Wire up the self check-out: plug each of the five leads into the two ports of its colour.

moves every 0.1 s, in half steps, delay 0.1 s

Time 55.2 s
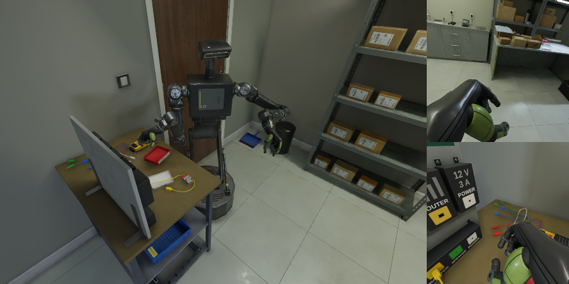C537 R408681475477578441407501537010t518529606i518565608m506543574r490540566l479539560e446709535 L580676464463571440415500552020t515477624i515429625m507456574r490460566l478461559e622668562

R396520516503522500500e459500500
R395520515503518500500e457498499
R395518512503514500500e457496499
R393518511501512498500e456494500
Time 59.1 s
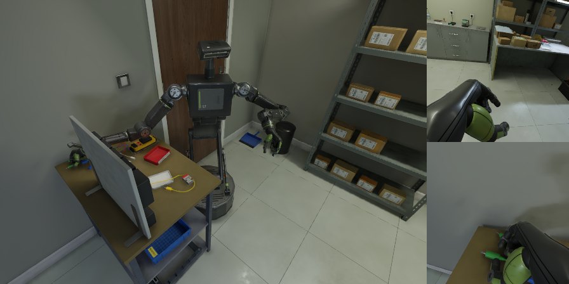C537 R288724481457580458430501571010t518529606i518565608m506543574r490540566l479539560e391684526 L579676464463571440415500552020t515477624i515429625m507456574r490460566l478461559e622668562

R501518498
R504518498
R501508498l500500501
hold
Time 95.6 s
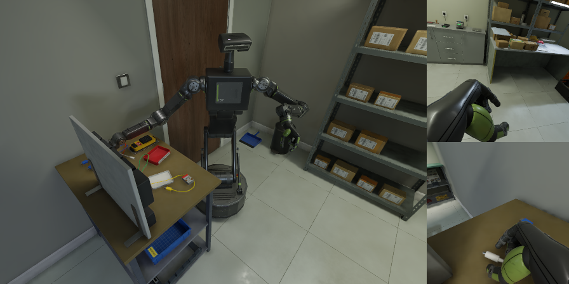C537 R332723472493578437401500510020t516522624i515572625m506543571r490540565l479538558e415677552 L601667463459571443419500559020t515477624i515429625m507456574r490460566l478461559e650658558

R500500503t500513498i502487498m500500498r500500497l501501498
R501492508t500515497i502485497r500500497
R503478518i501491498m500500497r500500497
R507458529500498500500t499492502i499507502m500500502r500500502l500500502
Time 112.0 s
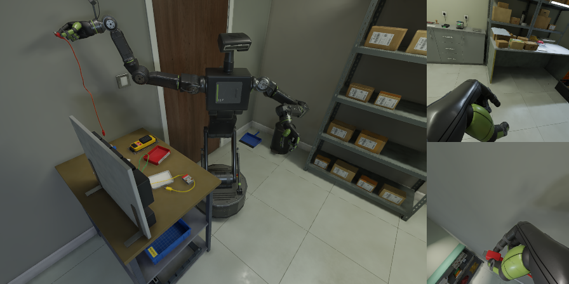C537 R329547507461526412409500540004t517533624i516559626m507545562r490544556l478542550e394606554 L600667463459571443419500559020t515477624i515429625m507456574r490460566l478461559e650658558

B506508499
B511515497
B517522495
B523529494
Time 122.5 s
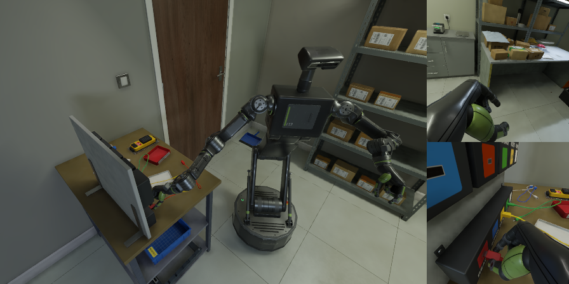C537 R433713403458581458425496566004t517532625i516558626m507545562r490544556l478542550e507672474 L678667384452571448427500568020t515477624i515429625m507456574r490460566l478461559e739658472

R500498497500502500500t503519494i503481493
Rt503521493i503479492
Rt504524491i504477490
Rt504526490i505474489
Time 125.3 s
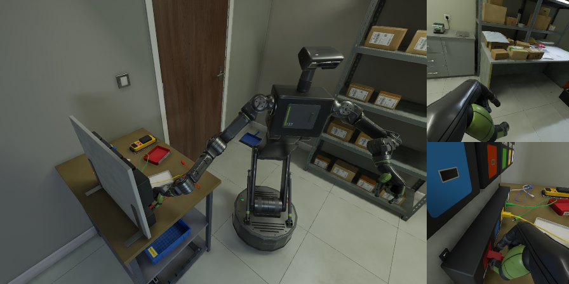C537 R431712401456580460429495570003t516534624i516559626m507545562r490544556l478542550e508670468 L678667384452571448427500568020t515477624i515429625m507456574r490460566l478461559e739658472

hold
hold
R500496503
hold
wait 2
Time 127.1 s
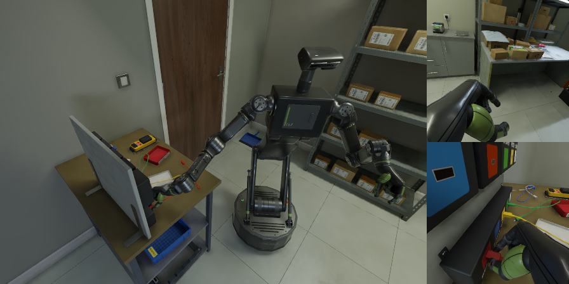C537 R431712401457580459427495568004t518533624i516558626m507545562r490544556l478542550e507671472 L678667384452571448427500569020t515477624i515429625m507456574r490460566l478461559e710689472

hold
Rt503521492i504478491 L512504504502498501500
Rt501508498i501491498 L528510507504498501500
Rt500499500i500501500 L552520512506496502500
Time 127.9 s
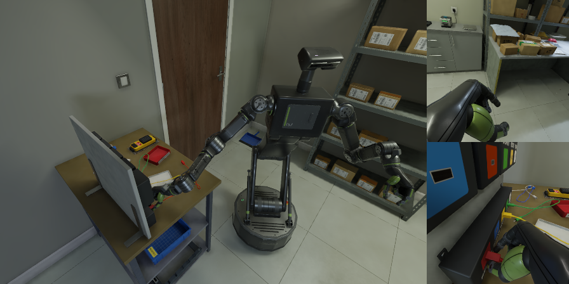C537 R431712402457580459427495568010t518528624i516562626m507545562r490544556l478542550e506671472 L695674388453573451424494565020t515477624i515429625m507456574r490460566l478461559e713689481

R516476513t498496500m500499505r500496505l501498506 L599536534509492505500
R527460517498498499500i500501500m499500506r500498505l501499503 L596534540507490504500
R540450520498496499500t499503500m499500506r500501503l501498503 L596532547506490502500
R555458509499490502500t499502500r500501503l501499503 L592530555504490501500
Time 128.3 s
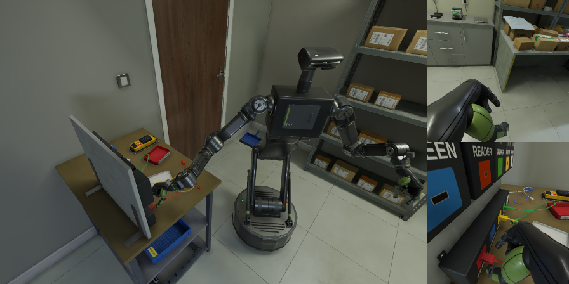C537 R435706404458580458426496567020t516522624i515571625m506544569r490540562l478540556e505672476 L716682395453575452420488559020t515477624i515429625m507456574r490460566l478461559e717688494

R566474495499484502500r500500502 L590528558504490501500
R583486480499478502500m500500502r500499502e506514528 L586524562504490501500
R595488472497474500500l500500501e507514523 L583520565503490500500
R601490468497472500500l500500501e510516519 L582518570501490498500
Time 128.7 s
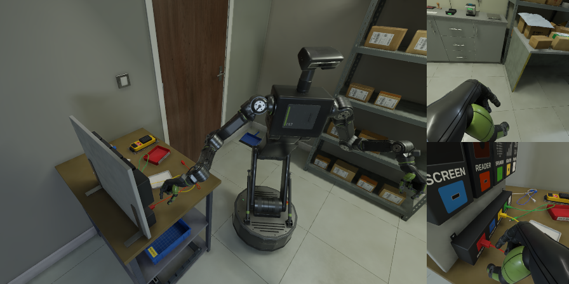C537 R449701403461580453419496559019t515523624i515571625m506543573r490541565l479539558e505675484 L733687406456575452417486554020t515477624i515429625m507456574r490460566l478461559e717687507

R603492468497470500500e513518513 L579516574500490497500
R603492468497470500500e515516507 L576510578500488497500
R603492468498470499500e514516501 L574506581500488497500
R602492467498470499500e515514497 L568500584498490496500
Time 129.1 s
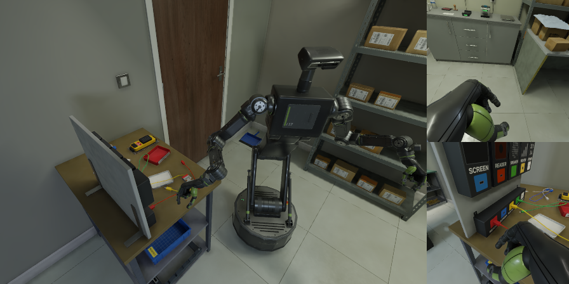C537 R474699395473578444408496538019t515523624i515571625m506543574r490541566l479539559e508678487 L752691423461576448412487546020t515477624i515429625m507456574r490460566l478461559e714686518

R603492465497470500500e516514493 L566498587498488493500
R603490465497470500500e519512490 L564494589499488492500
R603492468496470499500e520514488 L562492589498488493500
R604492474496472499500e520514488 L559490589498488493500
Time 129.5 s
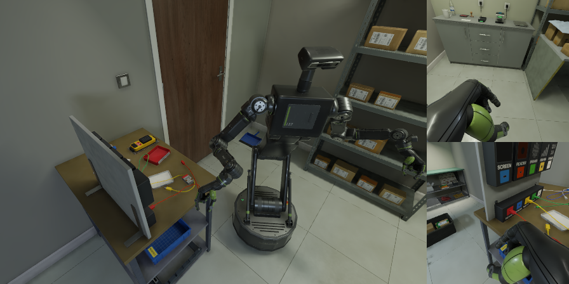C537 R497697388487577438402497517019t515523624i515571625m506543574r490541566l479539559e511681486 L767690442469577444408492539020t515477624i515429625m507456574r490460566l478461559e711684527

R606494481498472499500e520514488 L555490591499488492500
R605494488498472499500e519514492 L550486584498490490500
R605494495497470497500e521514496 L543488574498492493500
R607496502497472497500e521516499 L533492555499492494500
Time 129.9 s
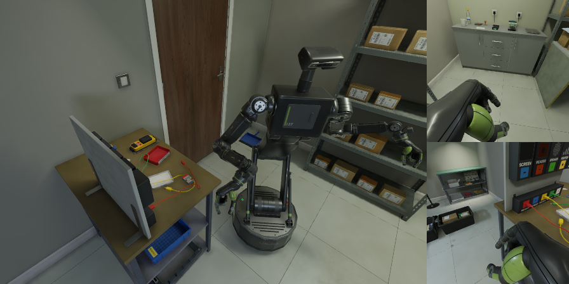C537 R520696385500576435400497497019t515523624i515571625m506543574r490541566l479539559e516684483 L779688460478577440405498532020t515477624i515429625m507456574r490460566l478461559e708681535

R606496509498472499500e523516501 L519492534
R605498516498474499500e523516503 L507496513500498497500
R605500523498474499500e523516506
R601500531498476499500e522516508
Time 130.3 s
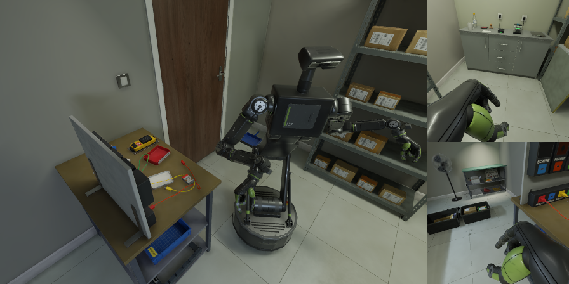C537 R544695388514575435403498477019t515523624i515571625m506543574r490541566l479539559e521688483 L783687467482578440404500529020t515477624i515429625m507456574r490460566l478461559e707680537

R601500538498476499500e525518510
R596500540498476499500e528518510
R598502541500476497500e529518508
R598502541500478497500e535518505
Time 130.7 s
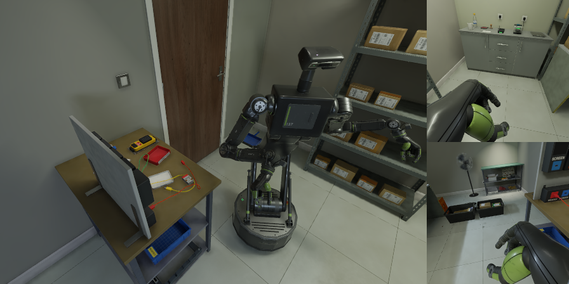C537 R566695396525574438408498460019t515523624i515571625m506543574r490541566l479539559e526691485 L783687467482578440404500529020t515477624i515429625m507456574r490460566l478461559e707680537

R596500540498478499500e537518505
R598500541498478499500e539518503
R599500540498476496500e542516503
R599500540500476497500e544516503
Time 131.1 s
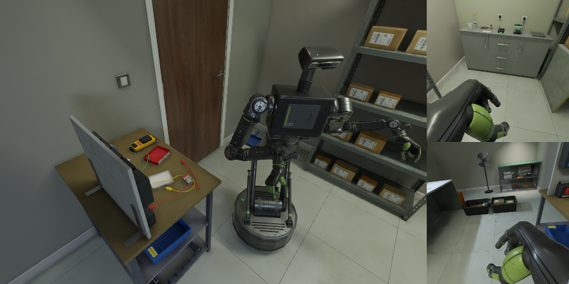C537 R588695406536573442416498446019t515523624i515571625m506543574r490541566l479539559e535695486 L783687467482578440404500529020t515477624i515429625m507456574r490460566l478461559e707680537

R598500541500478497500e547514499
R598500541500478497500e548514498
R599502540500476497500e550512499
R598500538500476497500e552510499
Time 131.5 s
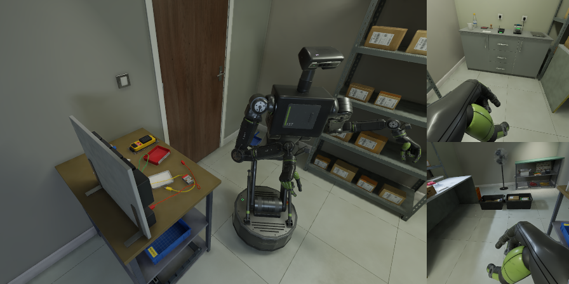C537 R610695415546572448426499433019t515523624i515571625m506543574r490541566l479539559e545699486 L783687467482578440404500529020t515477624i515429625m507456574r490460566l478461559e707680537

R596500540500478497500e552508499
R591500538500478497500e551506498
R580500532500480497500e545504498
R558500521500486497500e534502499
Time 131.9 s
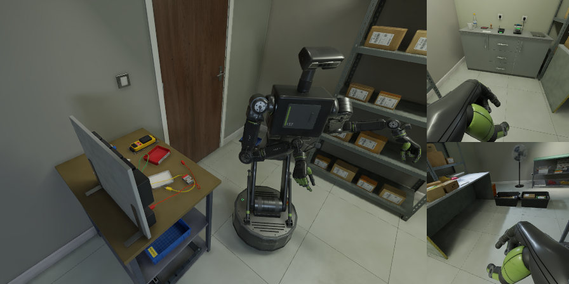C537 R629695423554571455436500423019t515523624i515571625m506543574r490541566l479539559e556700486 L783687467482578440404500529020t515477624i515429625m507456574r490460566l478461559e707680537

R535498513500492500500e523500498
R513498506500496500500
hold
R497500497
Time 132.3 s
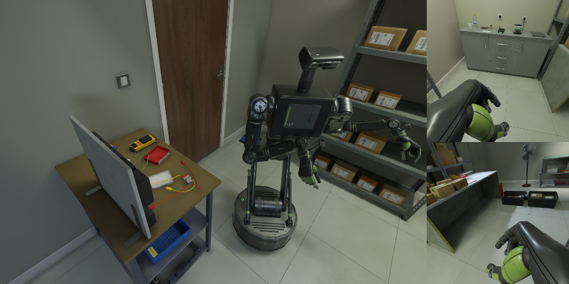C537 R638695427557571459442500418019t515523624i515571625m506543574r490541566l479539559e561701486 L783687467482578440404500529020t515477624i515429625m507456574r490460566l478461559e707680537

R498500499
hold
hold
R497500497
R495502496 L498498496
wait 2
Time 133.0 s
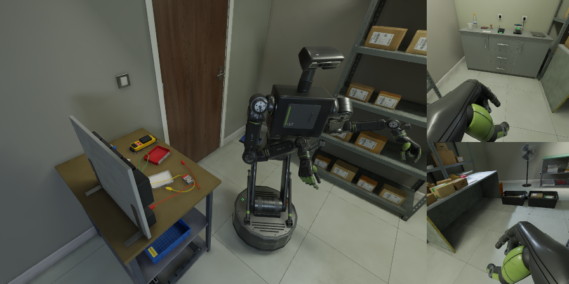C537 R638695427558571459442500418019t515523624i515571625m506543574r490541566l479539559e561701486 L783687467482578440404500529020t515477624i515429625m507456574r490460566l478461559e707680537

R497500497
hold
B500499498
B499495491
B497489481
B495482469
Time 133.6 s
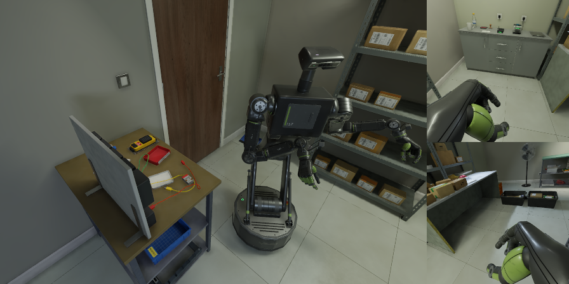C537 R636696427557571459441500419019t515523624i515571625m506543574r490541566l479539559e559701486 L782687465481578440405500530020t515477624i515429625m507456574r490460566l478461559e706680536

B493476459
B491471449
B489466441
B488463434
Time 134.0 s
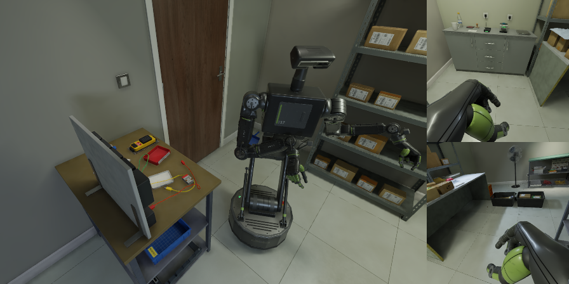C537 R617696429552571452432500426019t515523624i515571625m506543574r490541566l479539559e548701497 L766687450475578442409500541020t515477624i515429625m507456574r490460566l478461559e699680530

B487460429
B486458425
B485456422
B485455419
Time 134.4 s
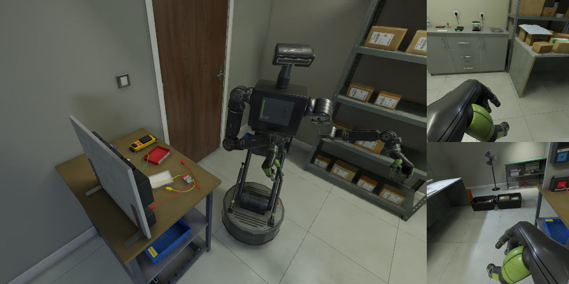C537 R584696437541571443419500442019t515523624i515571625m506543574r490541566l479539559e531701519 L735687427463578449419500559020t515477624i515429625m507456574r490460566l478461559e686680519

L499496502 B485455420
B486456422
B486458425
B487460430
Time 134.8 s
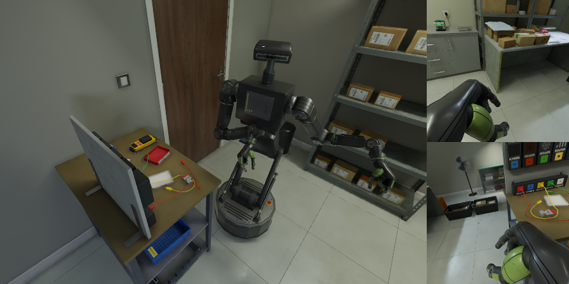C537 R554696453528571435408500460019t515523624i515571625m506543574r490541566l479539559e518701547 L699687412454578458433500574020t515477624i515429625m507456574r490460566l478461559e669680511

B488464437
B490468444
B492474453
B494479463
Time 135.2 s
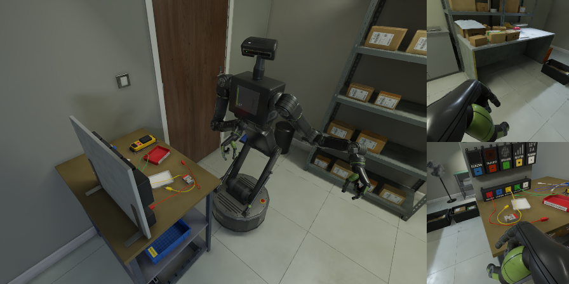C537 R526696477513571431402500481019t515523624i515571625m506543574r490541566l479539559e512701572 L659687404445578469451500587020t515477624i515429625m507456574r490460566l478461559e653680508

B496485473
B498491484
B500496493
B502496492
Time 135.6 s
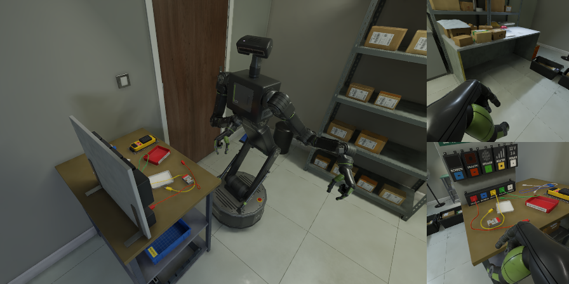C537 R517696487507571430401500490019t515523624i515571625m506543574r490541566l479539559e511701584 L643687404443578474459501591020t515477624i515429625m507456574r490460566l478461559e646680507

B506492483
B510487472
B514481461
B517476451
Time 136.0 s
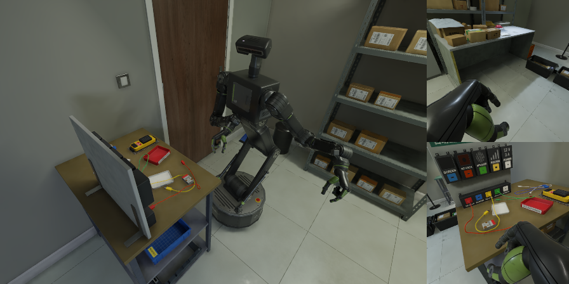C537 R511696490503571430400499495019t515523624i515571625m506543574r490541566l479539559e509701588 L633687401441577477463500593020t515477624i515429625m507456574r490460566l478461559e640680505

B519472443
B521468436
B523465430
B524463424
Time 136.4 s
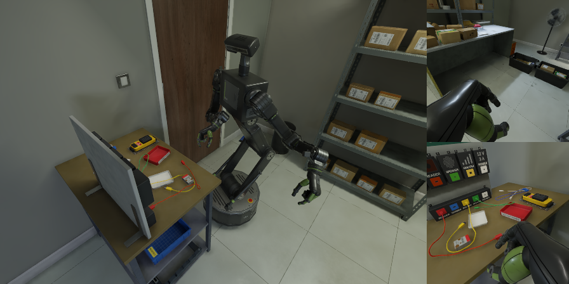C537 R487696505492571430401500511019t515523624i515571625m506543574r490541566l479539559e501701601 L593687397439578486479500598020t515477624i515429625m507456574r490460566l478461559e618680498

B525462422
B526461421
B526460420
B525461421
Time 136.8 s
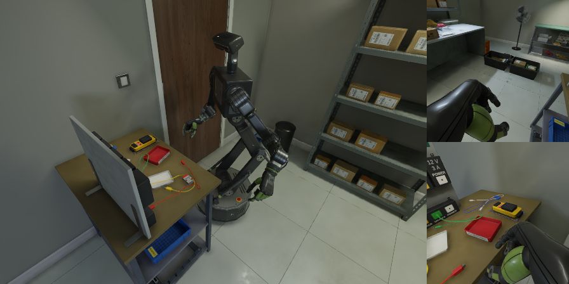C537 R463696528478571433405500531019t515523624i515571625m506543574r490541566l479539559e496701622 L545687401437578499499500600020t515477624i515429625m507456574r490460566l478461559e585680495

B524463424
B523465428
B521468435
B519471442
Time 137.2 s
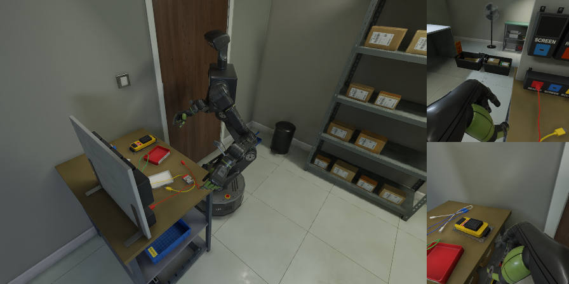C537 R439696563462571441416500554019t515523624i515571625m506543574r490541566l479539559e495701643 L486687420439578515524500597020t515477624i515429625m507456574r490460566l478461559e553680499

B517476450
B514481459
B510486470
B507491481
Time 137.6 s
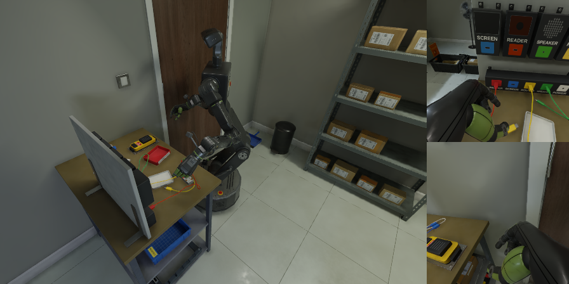C537 R430696587453571447425500566019t515523624i515571625m506543574r490541566l479539559e497701657 L453687438442578524539500592020t515477624i515429625m507456574r490460566l478461559e532680506

B503496492
hold
hold
hold
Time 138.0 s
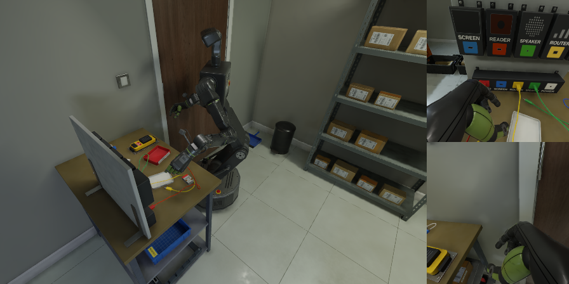C537 R428696592451571449427500569019t515523624i515571625m506543574r490541566l479539559e498701660 L447687442443578526542500591020t515477624i515429625m507456574r490460566l478461559e528680508

hold
hold
hold
hold
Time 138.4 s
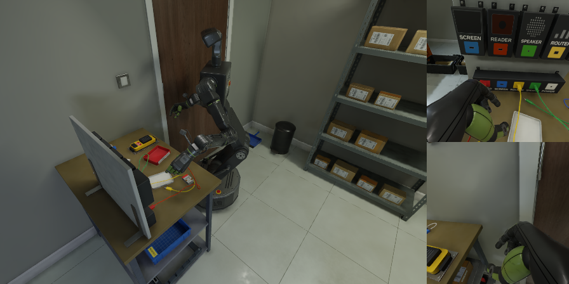C537 R428696592451571449427500569019t515523624i515571625m506543574r490541566l479539559e498701660 L447687442443578526542500591020t515477624i515429625m507456574r490460566l478461559e528680508

hold
L508500509500498500500
L522506518500494500500
L541520526500488500500
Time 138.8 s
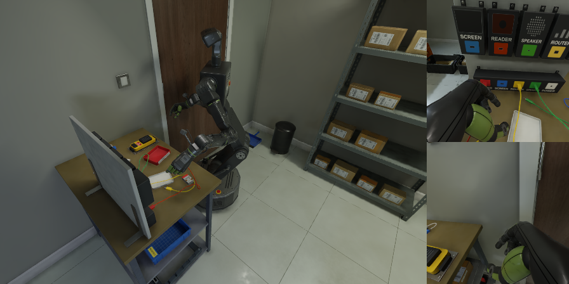C537 R428696592451571449427500569019t515523624i515571625m506543574r490541566l479539559e498701660 L448688443442578526541500591020t515477624i515429625m507456574r490460566l478461559e528680508

L548536524500484500500
L522558495500482500500
L491574464498484499500
L479584462498490499500
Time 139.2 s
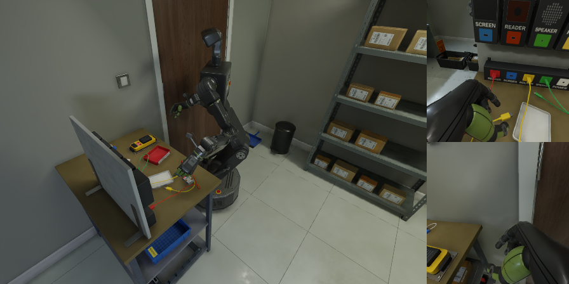C537 R429696592451571449427500569019t515523624i515571625m506543574r490541566l479539559e498701660 L455697444439577519530500595020t515477624i515429625m507456574r490460566l478461559e531684519

L486584479
L494564495500498500500
L499538502
L500516503
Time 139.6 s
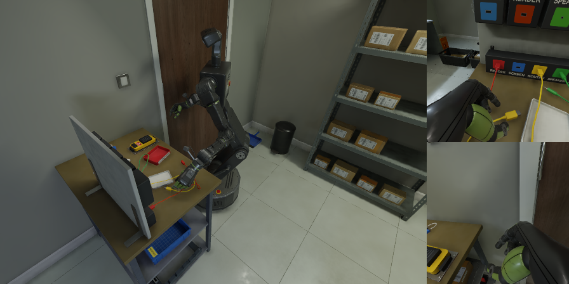C537 R428696592451571449427500569019t515523624i515571625m506543574r490541566l479539559e498701660 L452713439439577517527500596020t515477624i515429625m507456574r490460566l478461559e525688520

hold
hold
hold
L490502502
L482506503
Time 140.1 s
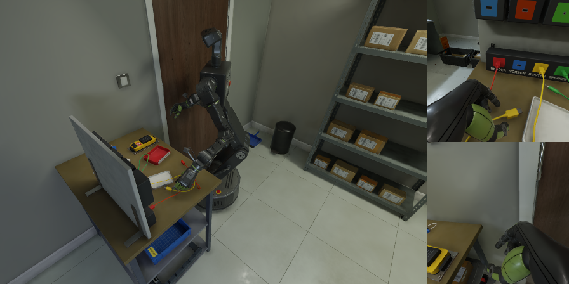C537 R428696592451571449427500569019t515523624i515571625m506543574r490541566l479539559e498701660 L453714439439578516527501596020t515477624i515429625m507456574r490460566l478461559e525689521

L470514502
L463520501500502500500
L467526502
L477530502
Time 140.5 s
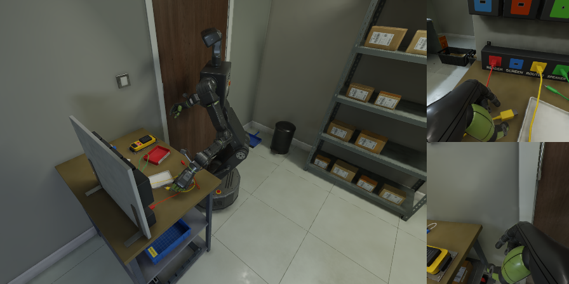C537 R428696592451571449427500569019t515523624i515571625m506543574r490541566l479539559e498701660 L448717439439577516527500596020t515477624i515429625m507456574r490460566l478461559e521690520

L487524503
L495516503
L500508503
Lt499496500i500504500
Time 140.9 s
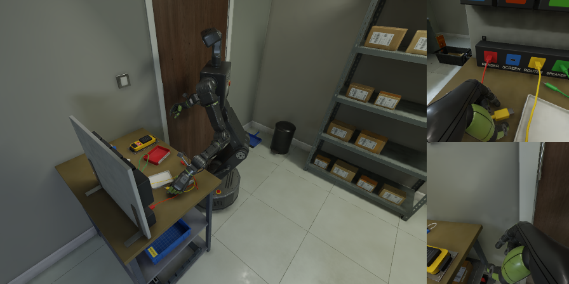C537 R428696592451571449427500569019t515523624i515571625m506543574r490541566l479539559e498701660 L444722439439577517527501596020t516477624i515430625m507456574r490460566l478461559e519692520

Lt500491498i501510498m500500498r500499498l501500498
Lt500483496i502517496m500500497r500500497
Lt501477493i503523492m500500497r500500497l501500497
Lt500481494i502518494m500500497r500500497
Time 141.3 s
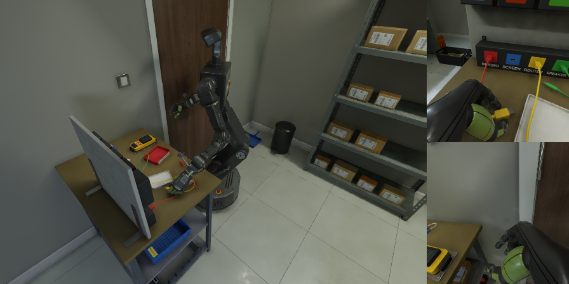C537 R428696592451571449427500569019t515523624i515571625m506543574r490541566l479539559e498701660 L444723439439577517528501596007t517469623i516438624m507456572r490459564l479461558e518692520

Lt500482494i502517494m500500497r500500497l500500498
Lt500482494m500500497r500500497l500500498
L500504503t500481493i503518493m500500497r500500497l500500498
Lt501480493i504519493m500500497l500499498
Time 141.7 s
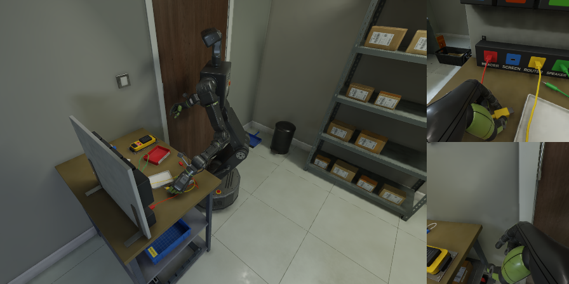C537 R428696592451571449427500569019t515523624i515571625m506543574r490541566l479539559e498701660 L444723439439577517528501596003t517466623i516441623m507456568r490460561l479461555e518692520

Lm500500497r500499497l500499498
hold
Lt500479492i500521491m500499497l500499498
Lr499499499
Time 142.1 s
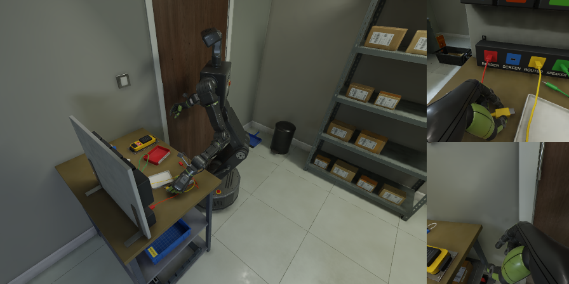C537 R428696592451571449427500569019t515523624i515571625m506543574r490541566l479539559e498701660 L444723439439577517527501596003t518466623i520440625m507456565r490459558l479460553e518692520

hold
hold
L500494503t501478492r500499499
L502482504
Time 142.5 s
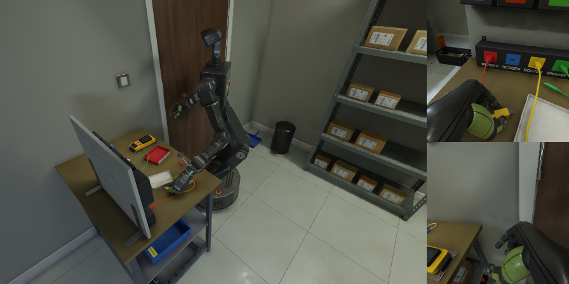C537 R428696592451571449427500569019t515523624i515571625m506543574r490541566l479539559e498701660 L444723439439577517528501596004t517466623i516440624m507455563r490458557l478459551e518692520

L507468511500498503500t501481494i503519493r500498499
L517460524t500489497i502512497l500499499
L531454541502496507500t500492498i501510498
L543446555502492510500t501491498i502510497
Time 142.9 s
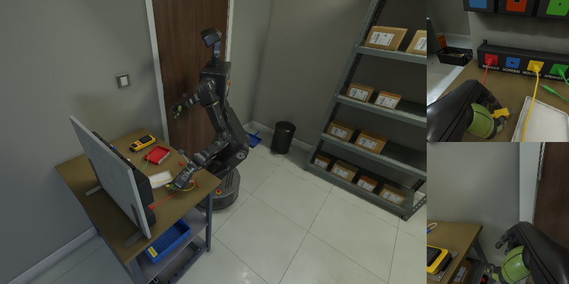C537 R428696592451571449427500569019t515523624i515571625m506543574r490541566l479539559e498701660 L445718441438577517527501596004t516466623i516440625m507455563r490457556l478458551e521691522

L548438565504492511500t501489497i502512496
L547430569504492514500t501486496i502514495
L544424569504492514500t502483494i503516494e548484565
L540420568505492517500t502481493i503519492
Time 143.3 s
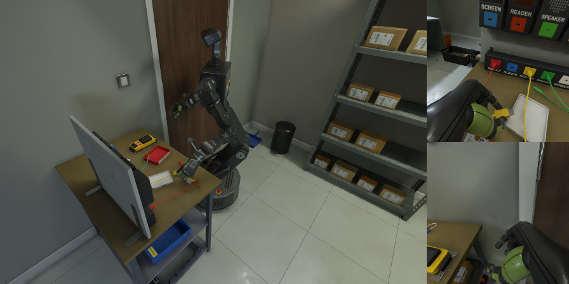C537 R428696592451571449427500569019t515523624i515571625m506543574r490541566l479539559e498701660 L455705454431571514521500598004t515467624i516440625m507455563r490456556l478458550e530691535

L528412554504490521500t502479492i504521491
L516406531503486525500t502477491i504523490
L491410492503484528500
L468422461503482528500t503477491e440534459
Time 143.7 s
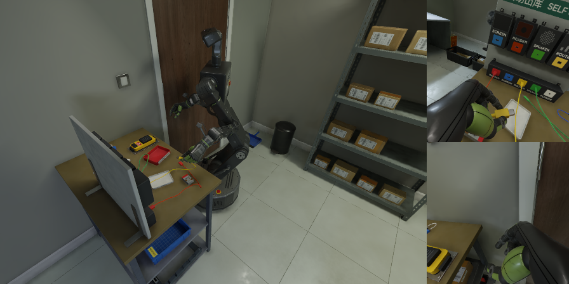C537 R428696592451571449427500569019t515523624i515571625m506543574r490541566l479539559e498701660 L461686464420560509512501599003t515466624i519440625m507455563r490456556l478458550e536688546

L445436447502476523500t505481493i498520491e409548447
L427448451501470514500t507488497i496512495e399542446
L416460470500466503500t507490497i498511496e393534457
L415472490499464494500t505486495i502513495e383528469
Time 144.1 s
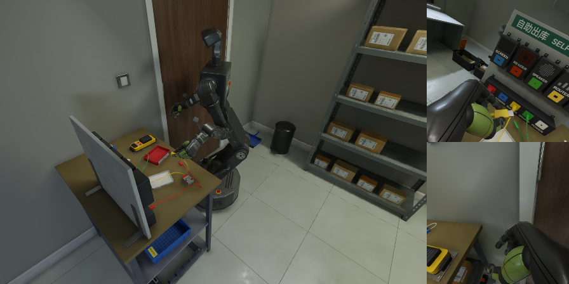C537 R428696592451571449427500569019t515523624i515571625m506543574r490541566l479539559e498701660 L451672454411546496495500600004t514466624i516440625m507455563r490456556l478458550e520695536

L417482507500464487500t502483494i503515494
L419488514504464483500t500490497i501509497
L424492518505464481500t500489497i502511497
L424496521506466479500
